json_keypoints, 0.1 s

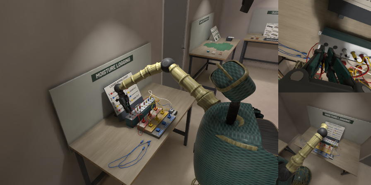R 804 -399 171, -37 11 -92, -26 -96 0, 11. Base. Camera 228 808 1166, 31 -80 -52, -94 -33 -5
{"arm": {"points": [848.8, -411.9, 281.4, 808.4, -384.0, 170.8, 800.1, -414.4, 170.7]}, "base": [0.0, 0.0, 0.000]}

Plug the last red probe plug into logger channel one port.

{"arm": {"points": [858.2, -415.0, 269.5, 816.2, -392.7, 158.8, 811.0, -412.0, 158.7]}, "base": [0.1, 0.0, 0.000]}
